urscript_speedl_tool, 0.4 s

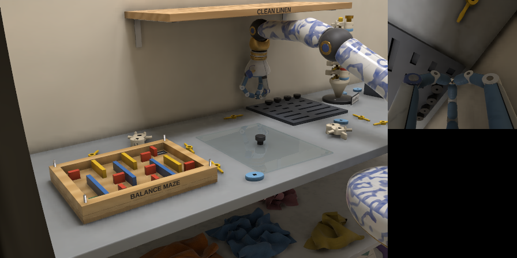R 219 386 1514, -3 99 10, -54 -10 84, 10, tips 0 -14 132, 11 6 132, -11 6 133. Base. Camera 433, -1 32 95, 100 3 0

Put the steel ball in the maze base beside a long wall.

speedl(in_tool([0.103, -0.088, -0.041, 0.06, -0.74, 0.34]), a=5)
rq_move(255)
set_thumb([0.000, 0.000, 0.000])
set_index([0.000, 0.000, 0.000])
set_middle([0.000, 0.000, 0.000])
set_base([0.000, 0.000, 0.000])
